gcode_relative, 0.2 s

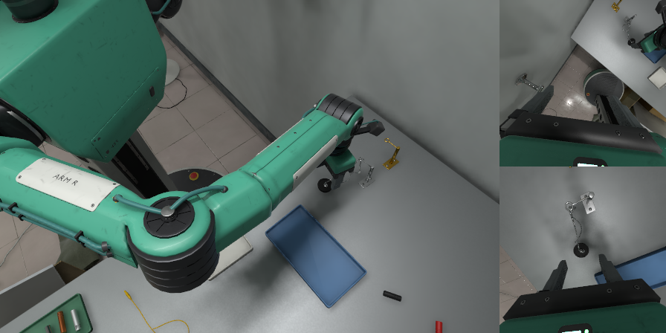R 574 124 79, 0 0 -100, 76 -65 0, 62. L 402 377 402, 0 0 -100, 0 -100 0, 110. Camera 651 -267 744, -34 42 -84, 88 46 -12

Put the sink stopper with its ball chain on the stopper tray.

T1 G91 G1 X-0.3 Y2.0 Z-25.0
